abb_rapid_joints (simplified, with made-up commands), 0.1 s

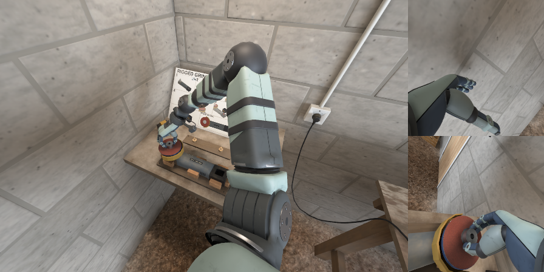R joints 148 40 -20 98 -21 -33 -78, 475 -383 121, 0 0 -100, 66 75 0, 26, tips 11 19 104, 20 57 105, 5 58 106, -8 35 48. L joints 152 18 41 114 46 -5 -3, 519 132 254, 5 4 -100, -100 -2 -5, 81, tips 13 11 103, 18 -89 104, 3 -90 105, -10 -90 102. Torso joints 743. Base. Head -58 45. Camera 99 -71 629, 38 -60 -70, -84 -54 0
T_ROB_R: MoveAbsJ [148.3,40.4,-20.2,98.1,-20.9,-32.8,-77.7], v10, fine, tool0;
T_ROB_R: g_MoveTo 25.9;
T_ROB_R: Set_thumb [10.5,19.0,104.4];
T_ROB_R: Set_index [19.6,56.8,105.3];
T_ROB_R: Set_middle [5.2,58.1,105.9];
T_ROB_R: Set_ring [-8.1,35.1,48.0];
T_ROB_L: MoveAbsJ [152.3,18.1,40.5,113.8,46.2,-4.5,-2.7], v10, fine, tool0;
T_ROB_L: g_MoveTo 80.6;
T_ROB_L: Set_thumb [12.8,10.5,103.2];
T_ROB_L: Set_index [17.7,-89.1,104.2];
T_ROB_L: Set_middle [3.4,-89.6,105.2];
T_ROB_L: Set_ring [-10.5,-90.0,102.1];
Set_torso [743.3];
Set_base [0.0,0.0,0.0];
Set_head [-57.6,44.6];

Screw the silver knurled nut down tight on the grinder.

T_ROB_R: MoveAbsJ [155.2,37.5,-21.2,112.1,-9.8,-8.1,-56.3], v600, fine, tool0;
T_ROB_R: g_MoveTo 11.0;
T_ROB_R: Set_thumb [15.1,34.1,100.5];
T_ROB_R: Set_index [18.7,51.0,103.7];
T_ROB_R: Set_middle [5.1,48.7,102.6];
T_ROB_R: Set_ring [-8.6,35.5,47.6];
T_ROB_L: MoveAbsJ [152.4,18.2,40.5,113.9,46.2,-4.4,-2.8], v10, fine, tool0;
Set_base [-0.2,0.1,0.0];
